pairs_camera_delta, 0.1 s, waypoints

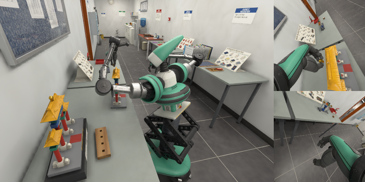R 178 -217 1473, -3 87 50, -79 -33 51, 51, tips 15 14 124, 24 80 125, 7 80 125, -10 41 66, -21 39 59. L -187 -219 1067, -3 87 50, 44 46 -77, 9, tips 15 -34 124, 24 -58 126, 6 -58 125, -10 -43 56, -22 -42 51. Base. Camera 672, 3 -87 -50

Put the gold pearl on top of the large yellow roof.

R: position x=+0 y=+0 z=-1 rotation rx=+0.0 ry=-0.1 rz=-0.1 thumb thumb_x=+0 thumb_y=+0 thumb_z=+0 index index_x=+0 index_y=+0 index_z=+0 middle middle_x=+0 middle_y=+0 middle_z=+0 ring ring_x=+0 ring_y=+0 ring_z=+0 little little_x=+1 little_y=+0 little_z=-1 | L: position x=+14 y=+5 z=+4 rotation rx=-0.1 ry=+0.4 rz=-0.1 grip=-9 thumb thumb_x=+2 thumb_y=-16 thumb_z=-6 index index_x=-2 index_y=+10 index_z=-4 middle middle_x=+0 middle_y=+8 middle_z=-4 ring ring_x=+0 ring_y=+1 ring_z=+0 little little_x=+1 little_y=+0 little_z=+0 | base forward=+0 left=+0 turn_left=+0.0
